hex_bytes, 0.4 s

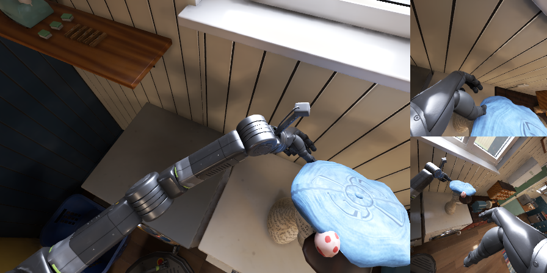R -62 195 -212, 0 100 0, 95 0 32, 96, tips 15 -12 123, 21 106 124, 4 106 125, -13 107 122, -28 104 102. L 281 516 213, 76 48 -44, -21 -46 -86, 37, tips 15 -21 125, 24 -73 126, 7 -73 125, -10 -41 65, -22 -39 59. Camera 1803, -2 88 47, 100 2 0

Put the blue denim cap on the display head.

7F98028008008008000008008008008008008008008008008008008008008008007F480341D8527F07DA47E7FE8CF80080171E80180072F8008017FF80C800800800
